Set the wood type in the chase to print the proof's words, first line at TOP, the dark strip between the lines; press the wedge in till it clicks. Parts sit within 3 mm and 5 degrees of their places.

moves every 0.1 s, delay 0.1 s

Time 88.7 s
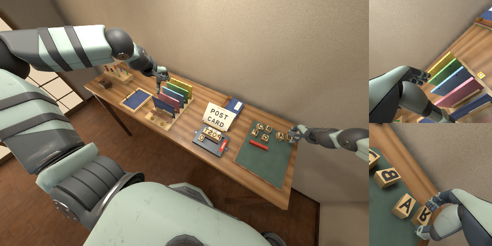C558 R635639318500600500549500587037t512514604i520564605m505564605r492534555e619550239 L477597364500600500463499407081t513510603i518411604m503411605r489410602e413531302

Ri500498500m500499500r500500499
Rt501508498i500498499m500498498r500500498
Rt501511498i499497499m500497498r500500497
Ri499496499
Rt501510498i499493499m500494499r500500498
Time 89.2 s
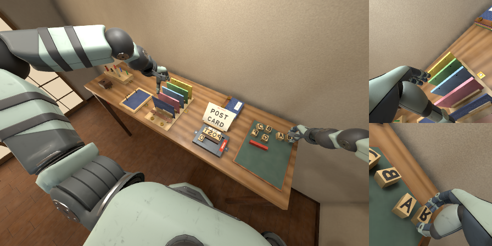C558 R635639318500600500549500587030t513519604i520562605m505561605r492534553e619550239 L477597364500600500463499407081t513510603i518411604m503411605r489410602e413531302

R500496499r500500498
R500489499r500500498
R498482499500498500500t500511498i500494499r500500498e500495495
R494479499500495500500e500493493
R488480499500490500500r500501498e499491493
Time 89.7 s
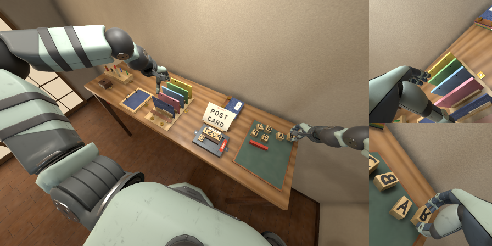C558 R635634318500600500547500588029t513518604i520561605m505561605r492534550e619548237 L477597364500600500463499407081t513510603i518411604m503411605r489410602e413531302

R480486499499483500500e500494493
R471491498499476501500
R462494498499469501500t501511498r500501498
R456497497499464501500
R453498498500462501500
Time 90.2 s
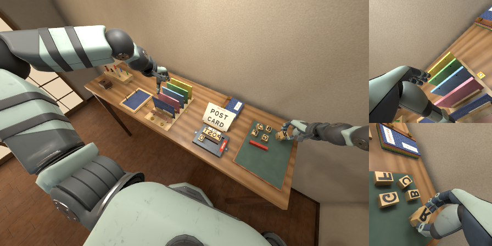C558 R619629317500600498505502600029t512518604i520561605m505561605r492535548e619545232 L477598364500600500463499407081t513510603i518411604m503411605r489410602e413531303

R453499498500461501500
R453499497499460501500
R453500497499460502500
R452500498500460502500e489500527
R453499498500461502500
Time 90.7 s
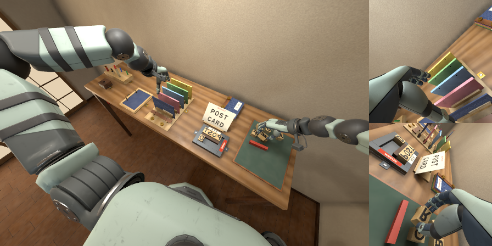C558 R593629316499600497434502575029t512518604i520561605m505561605r492536547e616542239 L477598364500600500463499407081t513510603i518411604m503411605r489410602e413531302

R453499497499461502500
R453499497499461502500
R453500497500461502500
R452499498500460503500
R453499497500461503500
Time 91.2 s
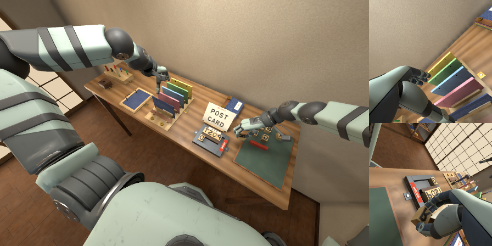C558 R567628315499600496400499508029t512518604i520561605m505561605r492536547e605540258 L477597364500600500463499407081t513510603i518411604m503411605r489410602e413531302

R454500497500462503500
R454500497500461503500
R455500497500463502500
R460501498500467502500
R466502498500471502500t502511498r500501500
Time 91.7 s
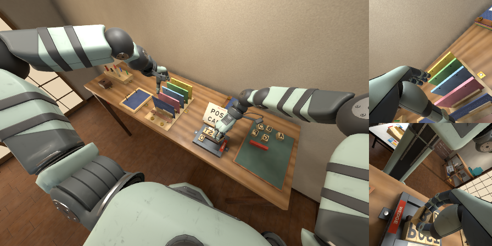C558 R541628314498600494421495439029t512518604i520561605m505561605r492536547e581541277 L477597364500600500463499407081t513510603i518411604m503411605r489410602e414531302

R474504497500477502500
R481505497500484502500
R488505498500490501500
R494504499500494501500
hold
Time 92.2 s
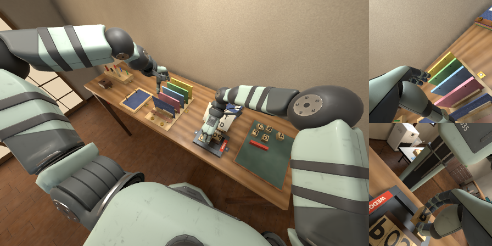C558 R530631314498600493446493416029t513518604i520561605m505561605r492536547e564544283 L477597364500600500463499407081t513510603i518411604m503411605r489410602e414531302

R500500499501500500500
hold
R501499498
hold
R501502500
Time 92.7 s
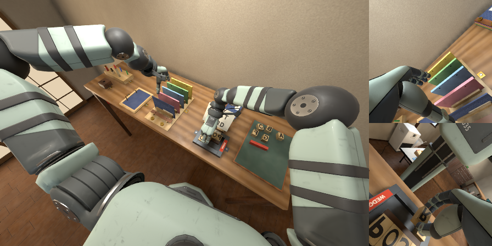C558 R529631314497600493447493415029t513518604i520561605m505561605r492536547e563545284 L477597364500600500463499407081t513510603i518411604m503411605r489410602e414531302

R500507501499499501500
R499510501499499502500
R500510500
R501507499
R502503500
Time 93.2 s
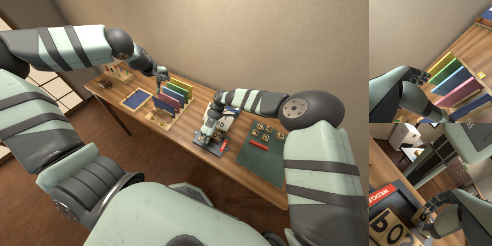C558 R529636315496600492448491415029t513518604i520561605m505561605r492536547e563549285 L477597364500600499463499407081t513510603i518411604m503411605r489410602e414531302

R501501501502500499500
R500502499504500498500
R499503498505500497500
R498502497505500497500
R498501498504500498500
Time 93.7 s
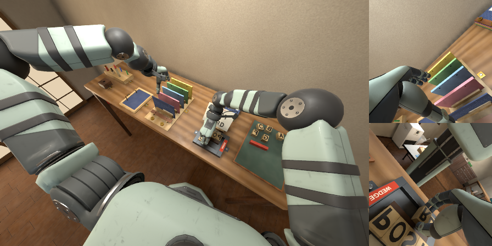C558 R529637315499600498448498415029t513518604i520561605m505561605r492536547e561547285 L477597364500600500463499407081t513510603i518411604m503411605r489410602e414531302

R499501498
R499500499t500506499i500497499m500497499
Rt500501500i500499500m500499500
Rt500499500i500501500m500501500
R500499498
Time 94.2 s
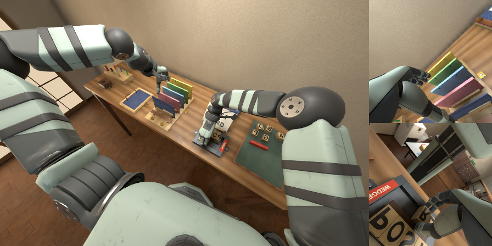C558 R528638315500600500448500415031t513517605i520561605m506561605r492536547e559546285 L477597364500600500463499407081t513510603i518411604m503411605r489410602e414531302

Rt500499500i500501500m500501500
Rt500499500i500501500m500501500
Rt500497500i500503500m500503500
R501499499t500498500
Ri500501500r500499504
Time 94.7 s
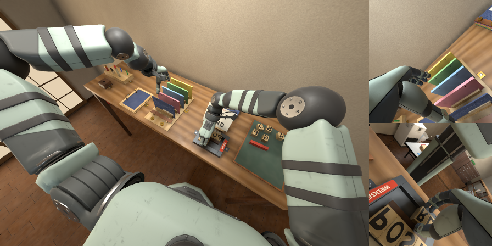C558 R528638315500600500448500415036t513515605i520564605m506564605r492536547e559546285 L477597364500600499463499407081t513510603i518411604m503411605r489410602e414531302

Rt499499500r500498505
Rr500498506
Rr500499504
Rr500499503
Rr500500502
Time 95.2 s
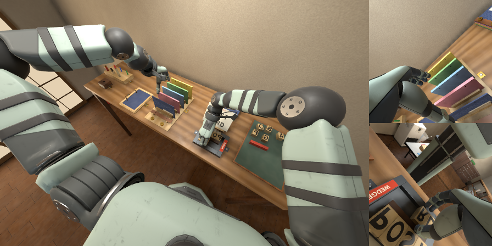C558 R528638315500600500448500415038t513514605i520564605m506565605r492534554e560546285 L477597364500600500463499407081t513510603i518411604m503411605r489410602e414531302

hold
Rr500500501
hold
R501500498
R502500498
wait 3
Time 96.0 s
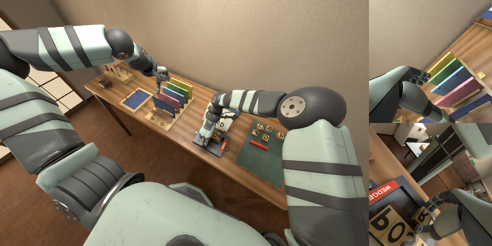C558 R529638315500600500448500415038t513514605i520564605m506565605r492534555e560546285 L477597364500600500463499407081t513510603i518411604m503411605r489410602e414531302

R500493498
R501486499500501500500
R505486499500504500500
R510488499500508500500t500499500i500502500m500501500
R518487500500515500500t500498500i500503500m500502500
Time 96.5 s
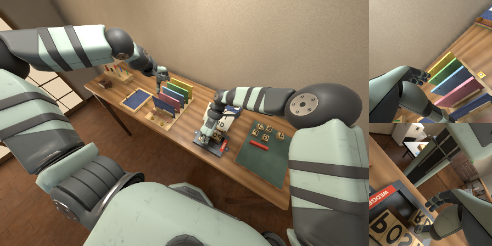C558 R530633315501600500444500417038t513514605i520564605m506565605r492534555e561543283 L477597364500600500463499407081t513510603i518411604m503411605r489410602e414531302

R527485501500523500500e539492488
R537489501500531500500
R543494500500537500500
R546498501500540500500
R547499501500540499500
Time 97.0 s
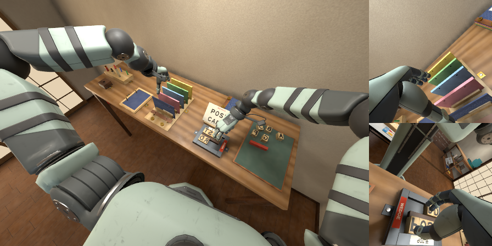C558 R548628316500600500409500459042t512512605i520567605m506567605r492534555e583539274 L477598364500600500463499407081t513510603i518411604m503411605r489410602e414531302

R546499501500540499500
R546499502501540500500
R547500502501540500500e535507464
R547499501500540500500e530508465
R546499501500540500500e524507467
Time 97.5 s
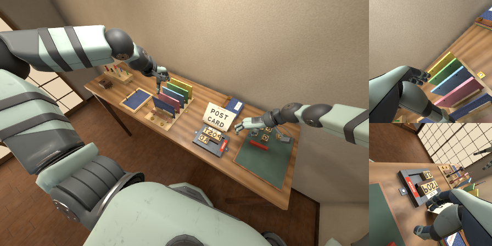C558 R574628318500600500406500535042t512512605i520567605m506567605r492534555e606540255 L477597364500600499463499407081t513510603i518411604m503411605r489410602e413531302

R546499502500540499500e519505470
R546500502500540499500
R546499502501540499500
R545499502500540499500
R545500502500540500500
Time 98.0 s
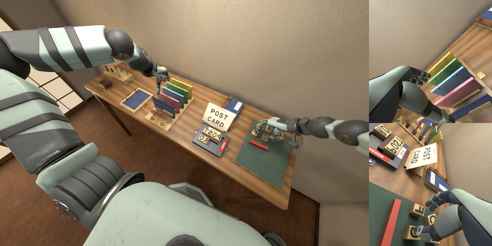C558 R600628319500600500458501591042t512512605i520567605m506567605r492534555e617543238 L477597364500600500463499407081t513510603i518411604m503411605r489410602e413531302

R543500502501538500500
R539500501501534499500
R531502501500528499500
R523504501500521500500e500505507
R515504500500514500500
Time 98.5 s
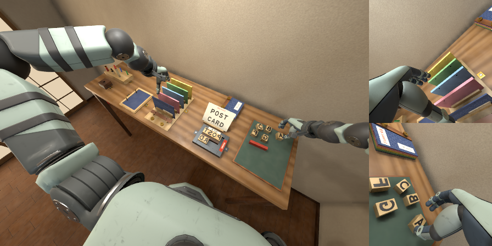C558 R621629320500600500521500598042t512512605i520567605m506567605r492534555e618544235 L477597364500600500463499407081t513510603i518411604m503411605r489410602e413531303

R510504500500509499500
hold
R500500499500501500500
hold
hold
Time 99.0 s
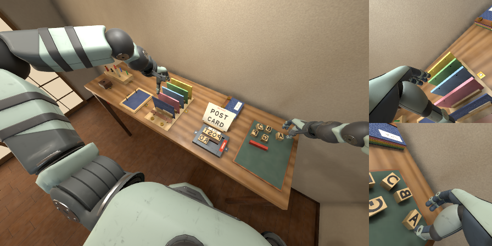C558 R625631320500600500532500595042t512512605i520567605m506567605r492534555e618545237 L477597364500600500463499407081t513510603i518411604m503411605r489410602e413531302

hold
hold
hold
R498499499
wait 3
R500507500
R501515500
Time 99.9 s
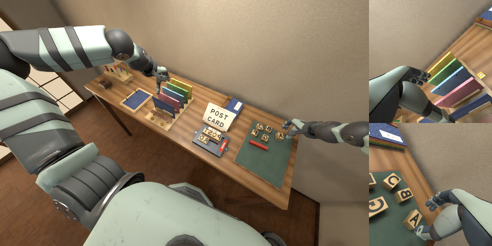C558 R625631320500600500532500595042t512512605i520567605m506567605r492534555e618545237 L477597364500600500463499407081t513510603i518411604m503411605r489410602e413531302

R501516499
R500513499
R499509499
R499507499t500502500i500498500m500498500
R500504499t500506500i500495500m500495500
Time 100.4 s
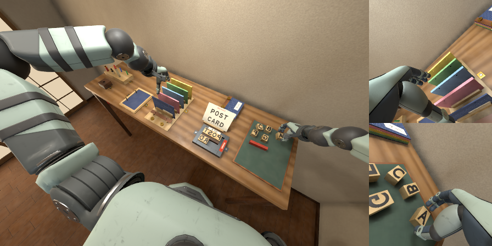C558 R625639320500600500532500595042t512512605i520567605m506567605r492534555e619548240 L477598364500600500463499407081t513510603i518411604m503411605r489410602e413531302

Rt500509500i500491500m500491500
R500500499t500505500i500495500m500495500
R499500499t500501500i500495500m500495500
Rt500504499i499499500m500498499
Rt501509498i499497499m499497499r500500498
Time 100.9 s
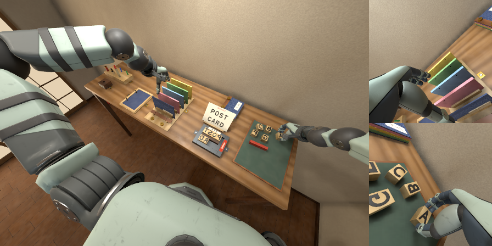C558 R625640321500600500532500595031t512516605i520560606m506560606r492534555e619549240 L477597364500600500463499407081t513510603i518411604m503411605r489410602e413531302

R500499499t501514497i499496499m499496498
R500492499r500500497
R499485499i500494499m500494498
R494480499500501500500r500500498
R487479498r500500498
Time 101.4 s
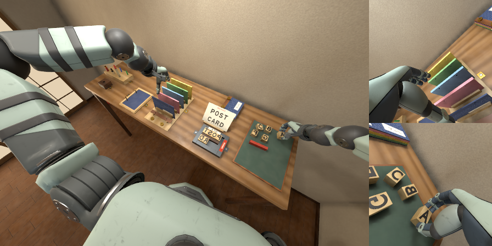C558 R624636320500600500532500595029t513518604i520561605m505561605r492534552e618547239 L477598364500600500463499407081t513510603i518411604m503411605r489410602e413531302

R475482497500502500500
R464487495499503501500i499494499r500500498
R455492495499503501500e490489511
R450497495499504501500r500500498e487490518
R448499494498504501500e483489525
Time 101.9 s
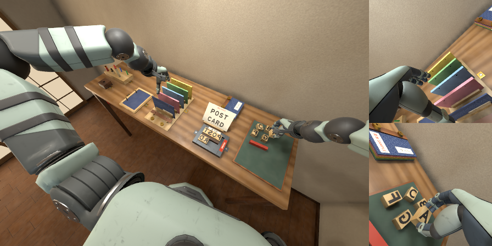C558 R606628319499600499537501593029t512518604i520561605m505561605r492534550e615540240 L477597364500600499463499407081t513510603i518411604m503411605r489410602e413531302

R448499494498504501500
R447500494499504501500r500501499
R448500493499504501500
R448500493498504501500
R447499494498504501500
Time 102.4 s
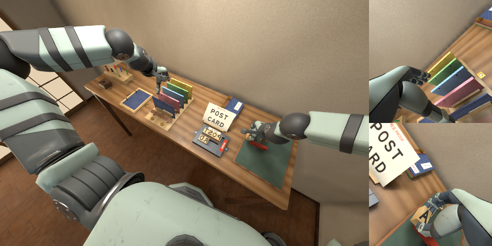C558 R577629316497600496544505590029t512518604i520561605m505561605r492535548e602533255 L477598364500600500463499407081t513510603i518411604m503411605r489410602e414531302

R448499494499504501500r500501499
R449500493499504501500
R450500493499504501500e455499523
R452500494499504501500e456501519
R459502495499504501500e462503515
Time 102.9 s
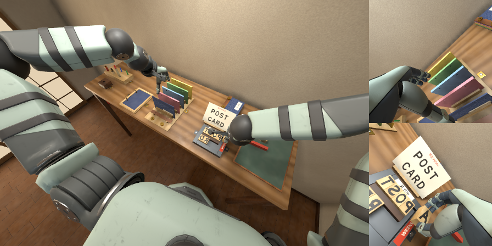C558 R549629313495600494550507586029t512518604i520561605m505561605r492536547e577529271 L477597364500600499463499407081t513510603i518411604m503411605r489410602e414531302

R467504496499503501500
R478506496
R488506497500501500500
R495504498
hold
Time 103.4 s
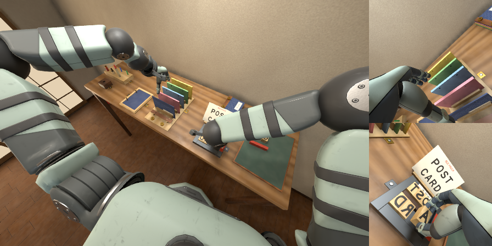C558 R535631311495600493553509584029t512518604i520561605m505561605r492536547e562531277 L477597364500600500463499407081t513510603i518411604m503411605r489410602e414531302

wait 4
R502499499
hold
hold
hold
R500505499501500501500
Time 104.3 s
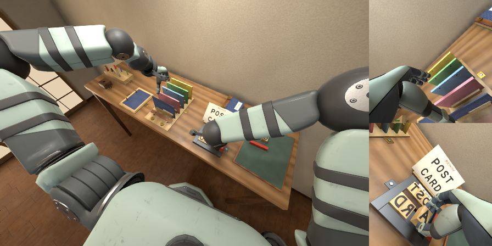C558 R535631311495600493553509584029t512518604i520561605m505561605r492536547e561531277 L477597364500600500463499407081t513510603i518411604m503411605r489410602e414531302

R500511498502500502500t500511498
R501511498
R501508499
R501504500
R502502501501500500500
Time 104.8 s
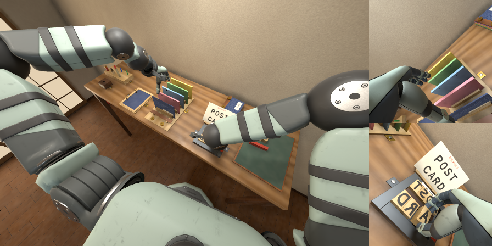C558 R535636311493600494553508584029t512518604i520560605m505561605r492536547e561534279 L477597364500600499463499407081t513510603i518411604m503411605r489410602e414531302

R501502500503500498500
R500503498504500497500
R499503498505500497500
R498503498505500498500
R498502498
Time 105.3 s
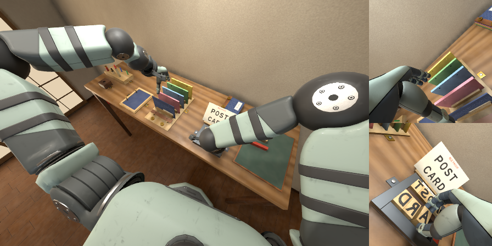C558 R535638312496600500553502584029t512518605i520560605m505560605r492536547e557536280 L477597364500600500463499407081t513510603i518411604m503411605r489410602e414531302

R499501499501500499500t500509498i500496499m500496499
R499500499t500503500i500499500m500499500
R499499498t500499500i500501500m500501500
hold
Rt500499500i500501500m500501500
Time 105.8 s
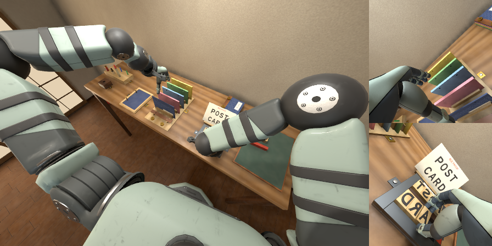C558 R534638312498600502553499584031t512517605i520561605m505561605r492536547e554536281 L477597364500600500463499407081t513510603i518411604m503411605r489410602e414531302

Rt500499500i500501500m500501500
Rt500497500i500503500m500503500
hold
R501496498r500499502
R501490498t501500500r500499504
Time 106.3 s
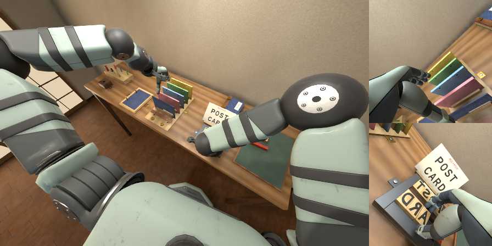C558 R534638311498600502553499585037t512514605i520564605m505564605r492536547e554536281 L477597364500600500463499407081t513510603i518411604m503411605r489410602e414531302

R504487499500499500500r500500505
R511488499500498500500r500499505
R522487499500496500500t500498500i500503500m500503500r500499504
R536482501500494500500r500499503e547488484
R547483503499492500500t500498500i500502500m500502500
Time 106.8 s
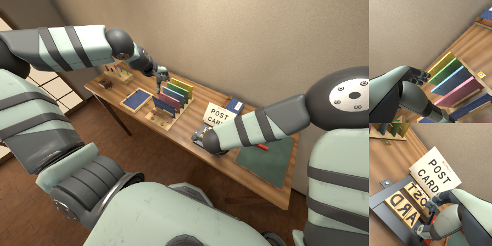C558 R540632311498600502551499586039t512514605i520565605m505565605r492534553e561531277 L477597364500600500463499407081t513510603i518411604m503411605r489410602e414531302

R552492505499491500500r500500501
R552498508500491499500
R551499511500491499500
R550499514500491499500
R550499516500490499500
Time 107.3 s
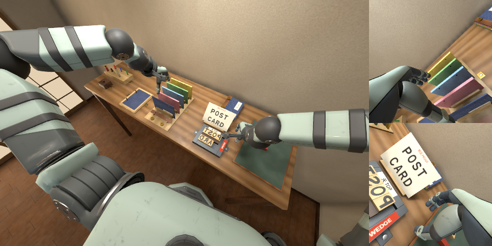C558 R566628316499600501536500593042t512512605i520567605m505567605r492534555e594531262 L477597364500600499463499407081t513510603i518411604m503411605r489410602e414531302

R550500519500490499500
R549500522500490499500e525519481
R545500524500491499500e517518490
R539502523500492499500
R530503519500493499500
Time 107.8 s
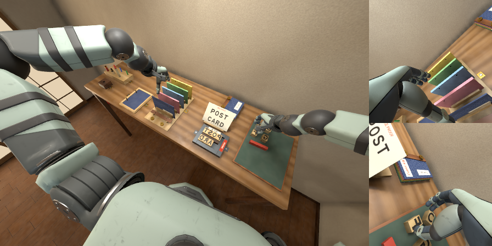C558 R593628328500600500519500598042t512512605i520567605m505567605r492534555e610540249 L477597364500600500463499407081t513510603i518411604m503411605r489410602e413531302

R519505513500495500500
R510504507
R504502502
hold
hold
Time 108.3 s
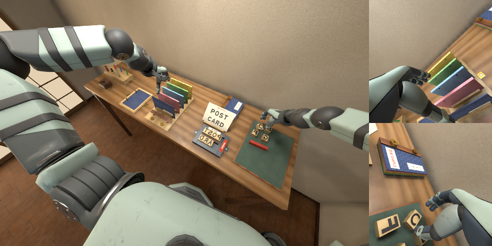C558 R604630334500600500512500599042t512512605i520567605m505567605r492534555e612544251 L477597364500600500463499407081t513510603i518411604m503411605r489410602e413531302

hold
hold
R499499499
R498499499
hold
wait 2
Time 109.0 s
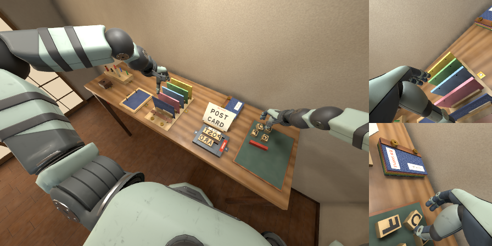C558 R603630334500600500512500599042t512512605i520567605m505567605r492534555e612544251 L477597364500600500463499407081t513510603i518411604m503411605r489410602e413531302

R501508499
R502516499
R501516499
R501513499
R500509499
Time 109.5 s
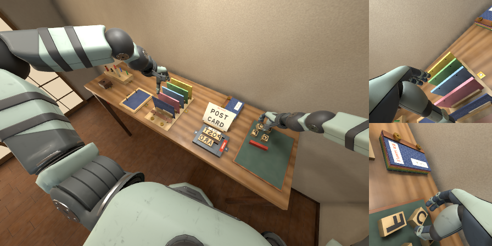C558 R604636334500600500512500599042t512512605i520567605m505567605r492534555e612547252 L477597364500600500463499407081t513510603i518411604m503411605r489410602e413531302

R499506499t500502500i500498500m500498500
R500503499t500506500i500495500m500495500
R500502499t500509500i500491500m500492500
Rt500505500i500495500m500495500
Rt500505500i500494500m500495500
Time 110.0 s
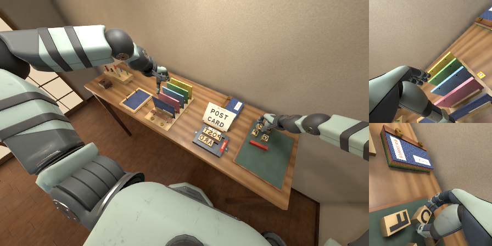C558 R604639334500600500512500599031t512517605i520561606m505562605r492534555e612549254 L477597364500600500463499407081t513510603i518411604m503411605r489410602e413531302

Rt501503499i499498499m500499499
Rt501508498i499496499m500497499r500500499
R500498499t501513497i499495499m500496498r500500497
R500492499
R499485499i499493499m500495499
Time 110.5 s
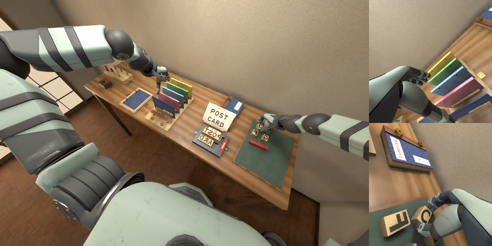C558 R604639334500600500512500599030t512518604i520561605m506561605r492534553e612549254 L477597364500600500463499407081t513510603i518411604m503411605r489410602e413531302

R497480497500497500500r500500498
R494479494499493500500r500500498
R489483490499486500500
R484489486500479500500r500500498
R479493482500471501500e507500487
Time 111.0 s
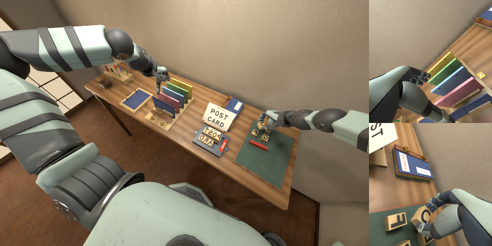C558 R600630331500600499496501600029t512518604i520560606m506561605r492534551e612543249 L477597364500600500463499407081t513510603i518411604m503411605r489410602e413531302

R474496480499466501500e505502491
R471498480499464501500r500501498
R471500480499463502500
R470499482499462502500
R470499483499463502500
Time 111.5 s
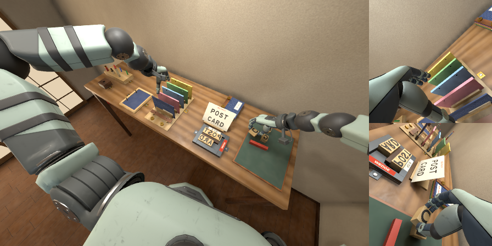C558 R585628321499600498435501576029t512518604i520560606m506561605r492535548e614542245 L477597364500600500463499407081t513510603i518411604m503411605r489410602e413531302

R469500484500463502500r500501499
R469500485500463502500
R469500487499463502500
R468499488499463502500
R467499489500463502500
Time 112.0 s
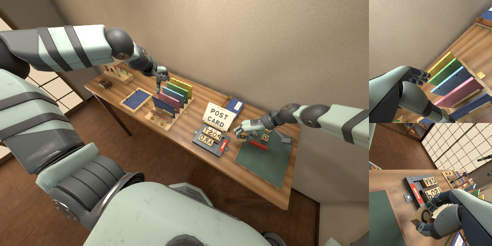C558 R568628313498600496401499514029t512518604i520560606m506561605r492536547e606540256 L477597364500600500463499407081t513510603i518411604m503411605r489410602e413531302

R468500490500463503500
R467500491500463503500
R467499493500464503500
R469500494500466503500
R472502495500469503500
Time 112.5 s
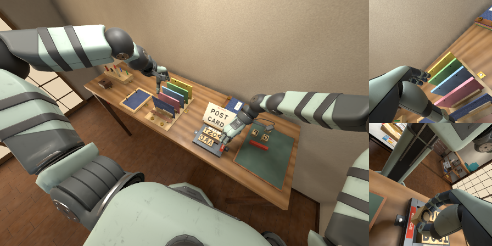C558 R549628309497600494416494446029t512518604i520560606m506561605r492536547e587538271 L477597364500600500463499407081t513510603i518411604m503411605r489410602e414531302

R477504497500474502500
R483505498500480502500
R489505498500487501500
R494506498501493501500
R498504498501497501500
